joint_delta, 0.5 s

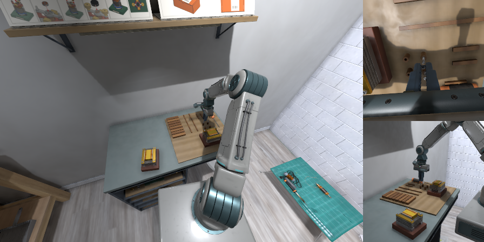R joints 31 47 24 92 -23 46 -95, 603 -146 84, 0 0 -100, 99 13 0, 8. Torso joints 587. Base. Camera 1 137 748, 67 -11 -73, -17 -99 0

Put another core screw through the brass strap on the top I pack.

R512476508513508511492499 B500500500
